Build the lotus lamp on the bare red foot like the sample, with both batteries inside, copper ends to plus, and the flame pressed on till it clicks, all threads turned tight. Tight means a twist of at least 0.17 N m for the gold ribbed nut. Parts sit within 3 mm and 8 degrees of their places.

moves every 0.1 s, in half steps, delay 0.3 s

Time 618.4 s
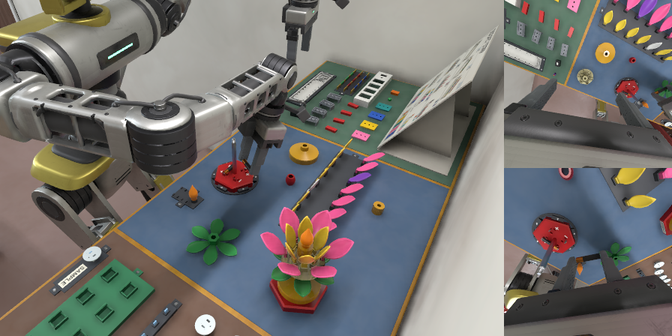C542 R500633399472596490537501407044e470574348 L529598462500600500462500408110e485531518

R453554552504574509500
R464536533503546506500
R481518516500522502500
R493506505
hold
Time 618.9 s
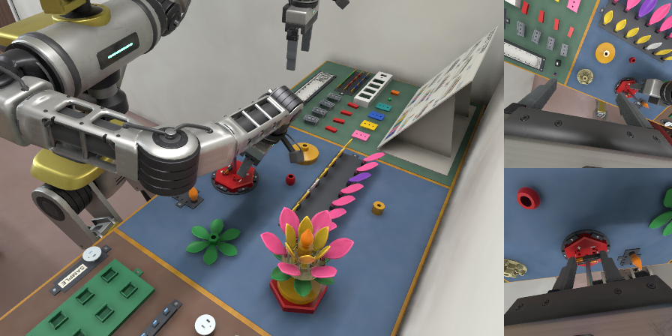C542 R495647414465592519451500413044e469587348 L529598462500600500462500408110e485531518

hold
hold
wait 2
R500512500
R500522500
R500518500
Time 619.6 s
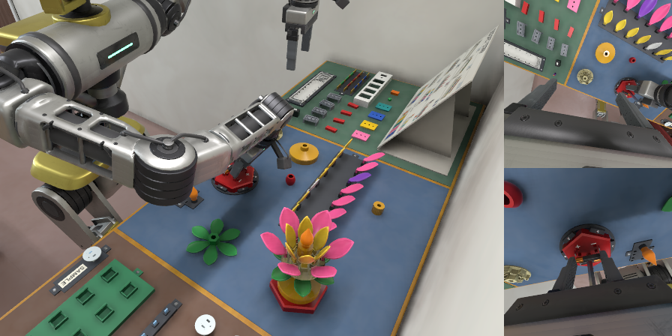C542 R493649416466591523443500418044e468588346 L529598462500600500462500408110e485531518

R500508500500500500510
R500502500500500500508
hold
hold
hold
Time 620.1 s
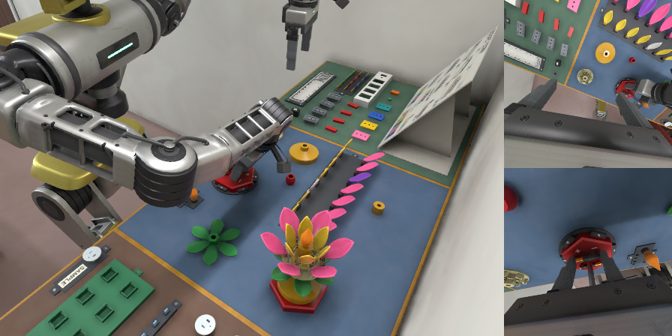C542 R493653416466591523443499418054e468590347 L528598462500600500462500408110e485531518

hold
R502492500
R502484498
hold
R500496500
hold
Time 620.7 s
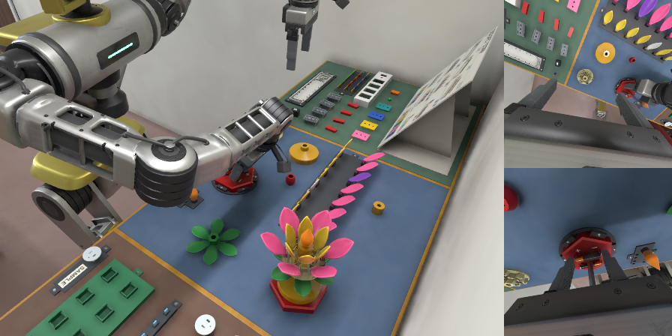C542 R493652416466591523443500418052e468590347 L529598462500600500462500408110e485531518

R498500500500500500466
hold
R500500500
hold
R500504500
R500512500
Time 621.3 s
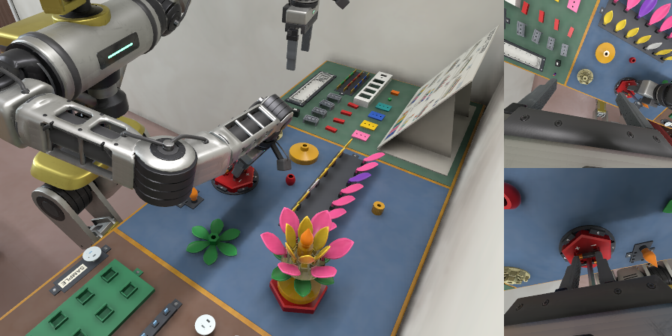C542 R493650416466591523443500418017e468589346 L529598462500600500462500408110e485531518

R498520500
R494526503
R491526506
R491526506500500500500
hold
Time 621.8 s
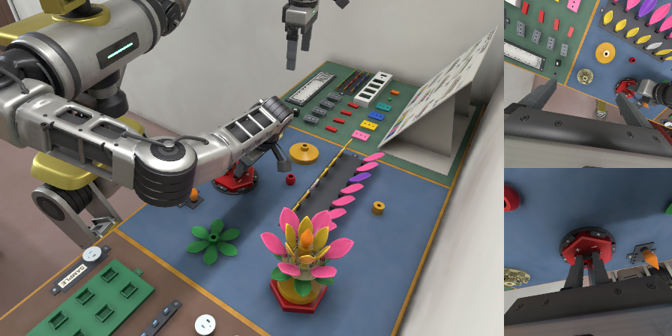C542 R493652416466591523443500418018e468590347 L528597462500600500462500408110e485531518

hold
hold
hold
hold
hold
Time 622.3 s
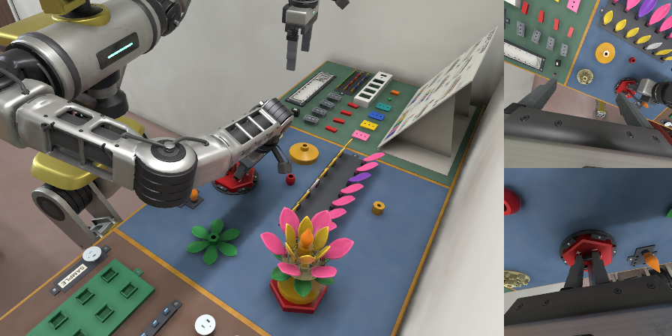C542 R494653415467592523443500418018e468590347 L529598461500600500462500408110e485531518

R485526509
R484530511
hold
hold
R493514505
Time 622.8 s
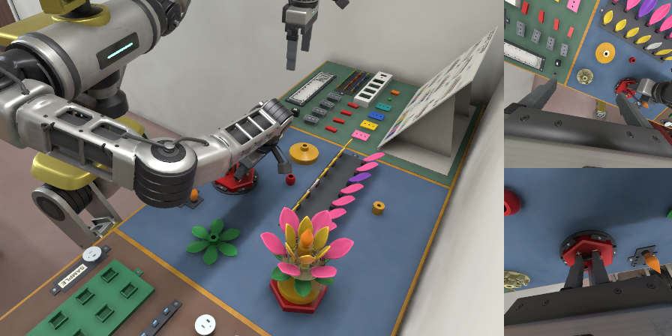C542 R494653415467592523443500418018e468590347 L528598461500600500462500408110e485531518

R504498501500504502500
R534474510500520502500
R570452523502542502500
R590454544505568503500
R597468561507588505522
R599480569509598504500
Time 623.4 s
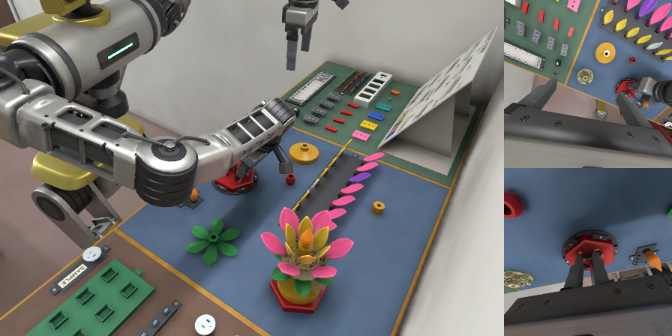C542 R496651416468591525439500421018e469589348 L528598462500600500462500408110e485531518

R599488569508602500500
R599498571508596498500
R594508567508584498500
R569520550506560499500
R540524529502534500500
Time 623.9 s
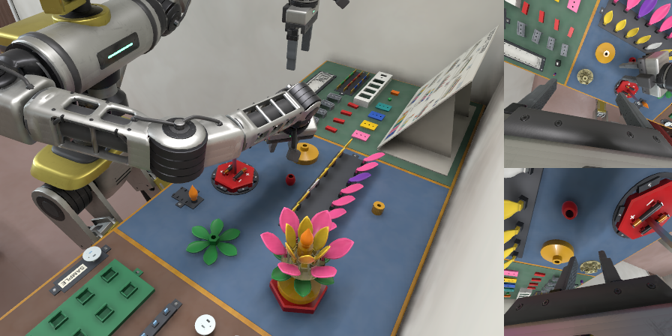C542 R521643431493588546401500486040e472587357 L529597462500600500462500408110e485531518

R517518513500514498500
R505508505
hold
hold
hold
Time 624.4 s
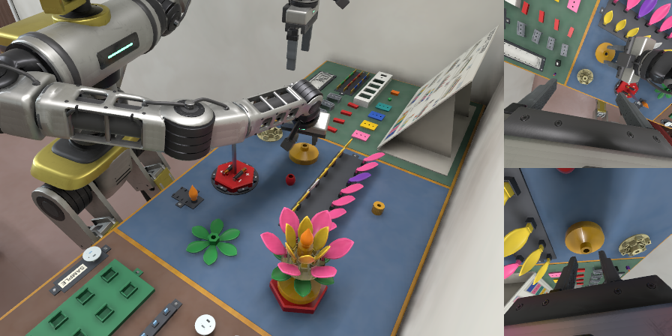C542 R536647442516587547405500533040e473588371 L529598462500600500462500408110e485531518

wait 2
R500520498
R502536498
R500528500
R500510502500500500478
R500502500
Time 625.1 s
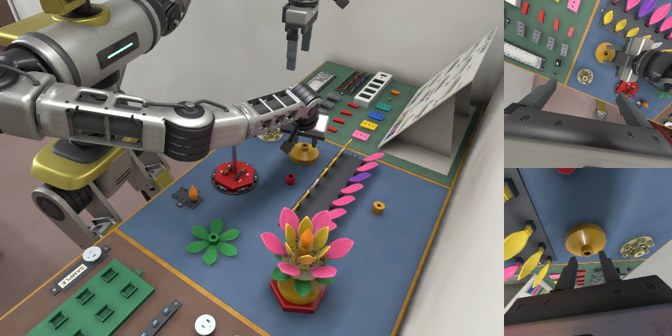C542 R537650442516587547405500533040e473588371 L529598462500600500462500408110e485531518

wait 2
R500498498500500500496
R496480499
R489456496500496500500
R464428482500486500500
R435410468500478502500
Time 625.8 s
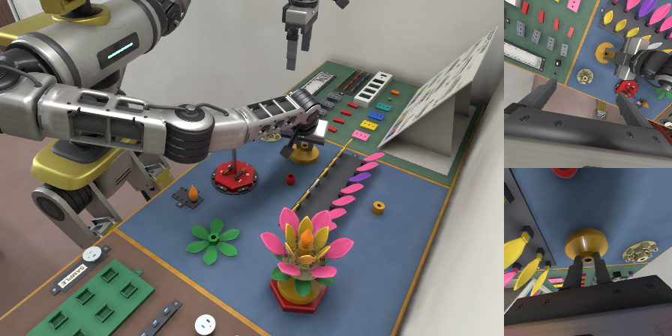C542 R537652442516587547405500532022e472590372 L529598462500600500462500408110e485531518

R412406456500470502500
R401414452500464502500
R395422449500460502500
R392430447500460502500
R388442446500464500500
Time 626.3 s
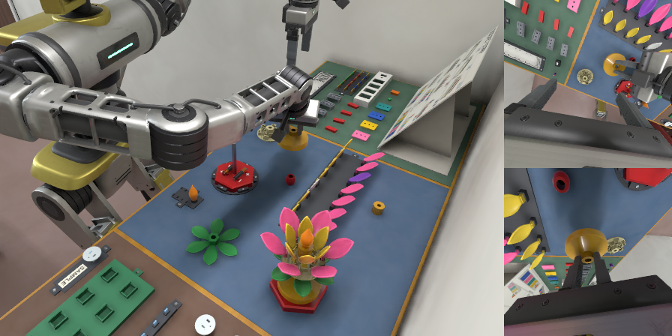C542 R524633436510587549402500519022e472580355 L529598462500600500462500408110e485531518

R390456446500468502500
R416484457500478502500
R448510473500488502500
R476516490500494502500
hold
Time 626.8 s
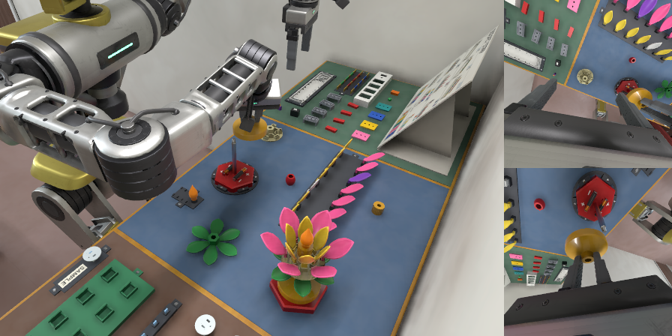C542 R496616422494587549401501487022e463573332 L529598462500600500462500408110e485531518

hold
R500500500
R500502500
R500518500
R500536500
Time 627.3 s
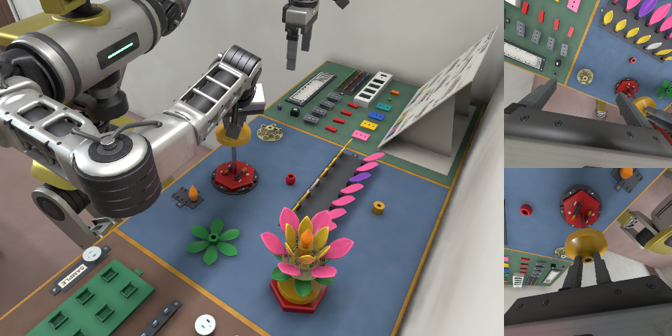C542 R489618418490587549402500481022e460574328 L529598462500600500462500408110e485531518

R500554500
R500570500
R500590500
R500602500
R500586500
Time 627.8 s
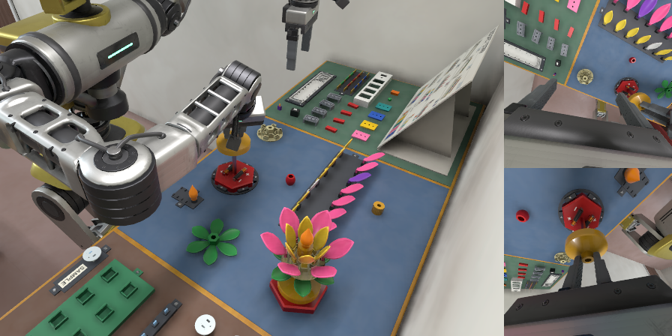C542 R489627418490587549402500481022e460577328 L529598462500600500462500408110e485531518

R500560500
R500530500
hold
hold
R500502498500500500518
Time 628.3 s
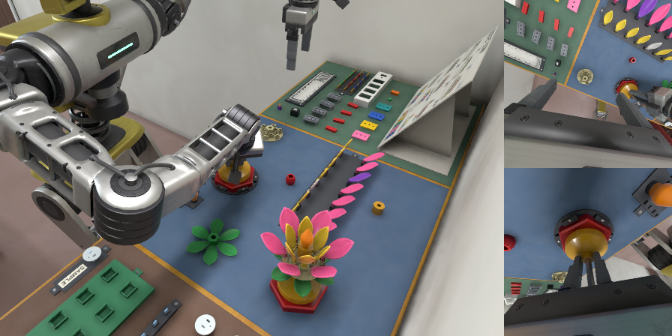C542 R489647419490586549402500481022e459589329 L529598462500600500462500408110e485531518

R500498498
R500482498498500500500
R502458500496500499500
R504424499491500498500
R507398497485500499500
R515384495481500497500
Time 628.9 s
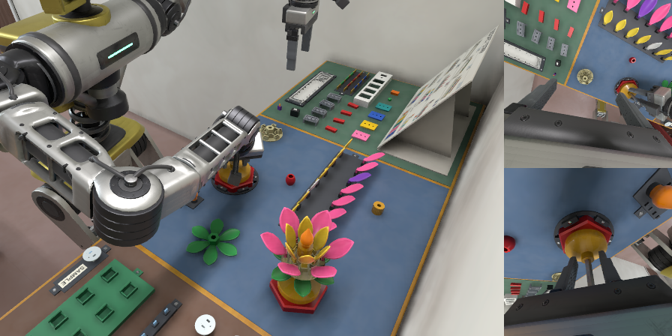C542 R489646418490587549402500481040e459589329 L529598462500600500462500408110e485531518

R528388495479500496503
R550414495477500496500
R574452494475500497500
R586512492475500495500
R588564491473500495500
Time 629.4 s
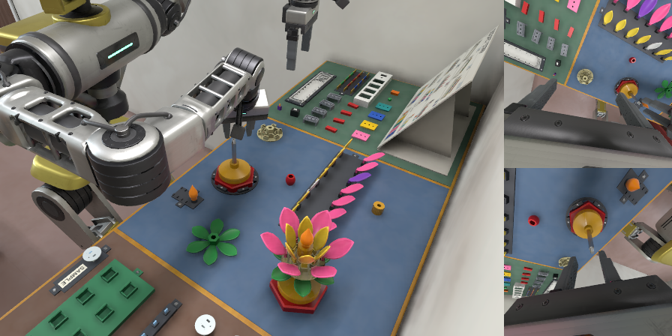C542 R493621417493593537402500481041e464571333 L529598462500600500462500408110e485531518

R580596491475500495500
R570608491475500495500
R559614491478500494500
R550610495482500493500
R534586496489500496500
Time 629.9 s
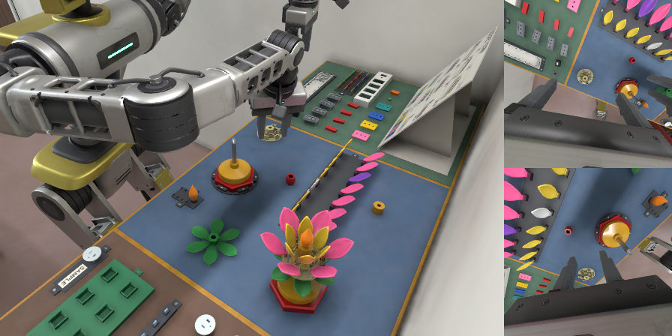C542 R514626415496599514402499481043e471567351 L529598462500600500462500408110e485531518

R518560497493500497500
R508532498
hold
hold
hold
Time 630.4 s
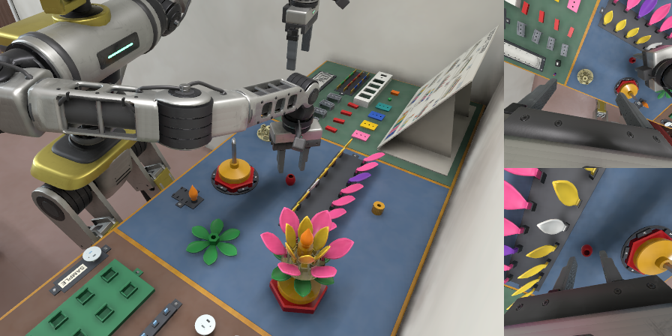C542 R525649414499600500402499481043e474579365 L529598462500600500462500408110e485531518

hold
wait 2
R500514500
R502528498
R500536498
R500532500
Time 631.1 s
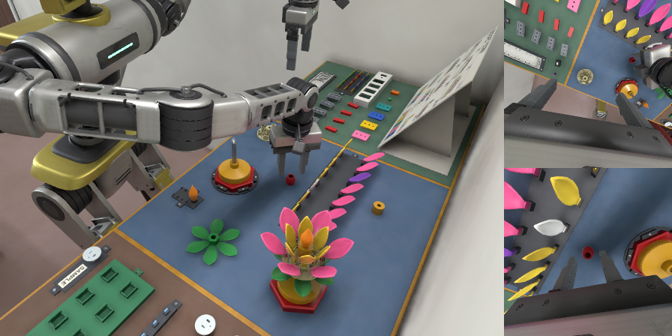C542 R525651414500600500402500481043e474580366 L529598462500600500462500408110e485531518

R500520500
R500508500500500500477
hold
hold
hold
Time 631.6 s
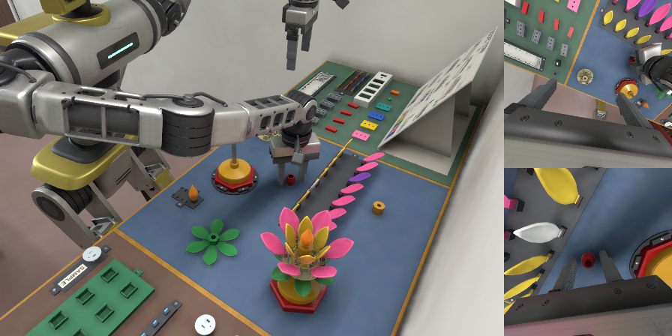C542 R525658414500600500402500481043e473584367 L529598462500600500462500408110e485531518

R500496500
R498476500
R490450500500498500500
R464420505500490500500
R436398508500484500500
R416392510500478500500
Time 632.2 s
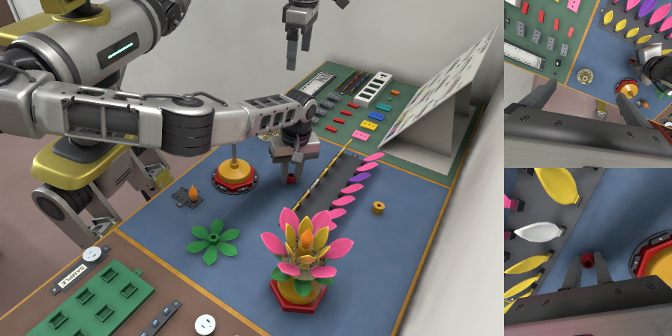C542 R525656414500600500402500481023e474583367 L529598462500600500462500408110e485531518

R405398512500476502500
R392412512498478502500
R390428513498480502500
R414468510498486502500
R446502506500492502500
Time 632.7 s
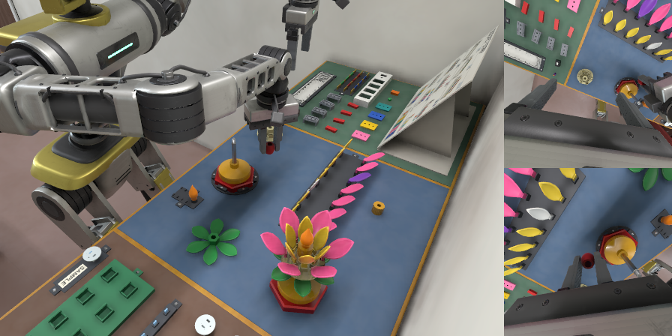C542 R508631416501600501406501466023e472566354 L529598462500600500462500408110e485531518

R476514503
R492506502
hold
hold
R500520500
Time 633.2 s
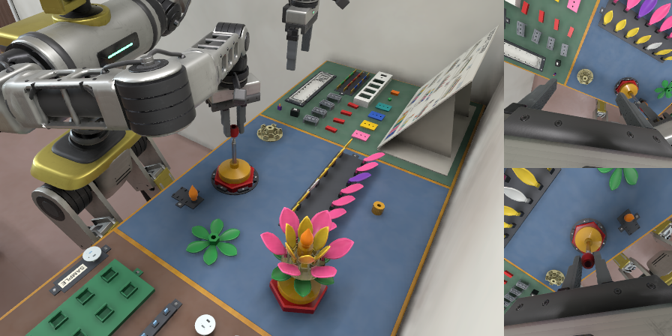C542 R490624418500600500410501456023e470560349 L529598462500600500462500408110e485531518

R500542500
R500566500
R502580500
R500576500
R500560502
